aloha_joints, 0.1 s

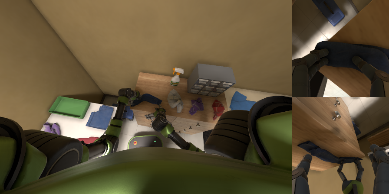R joints -43 -31 127 -47 -75 -68, 353 -88 238, 44 29 -85, -60 80 -3, 126, tips 0 -75 145, 12 74 146, -12 74 147. L joints -16 0 97 29 -69 131, 485 55 180, 0 0 -100, 49 -87 0, 54, tips 0 36 145, 12 -35 147, -12 -35 147. Torso joints 728. Base. Camera 94 -6 1015, 46 -4 -89, -8 -100 0
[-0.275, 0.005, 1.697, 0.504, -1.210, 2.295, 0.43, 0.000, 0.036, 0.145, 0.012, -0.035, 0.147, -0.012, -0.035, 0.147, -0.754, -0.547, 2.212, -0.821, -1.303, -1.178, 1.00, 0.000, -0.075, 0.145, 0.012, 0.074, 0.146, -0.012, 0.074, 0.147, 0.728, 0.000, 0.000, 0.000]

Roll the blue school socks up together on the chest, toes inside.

[-0.273, 0.003, 1.690, 0.509, -1.203, 2.289, 0.36, 0.000, 0.031, 0.145, 0.012, -0.030, 0.146, -0.012, -0.031, 0.147, -0.753, -0.546, 2.213, -0.820, -1.303, -1.180, 1.00, 0.000, -0.075, 0.146, 0.012, 0.074, 0.147, -0.012, 0.073, 0.147, 0.728, 0.000, 0.000, -0.001]
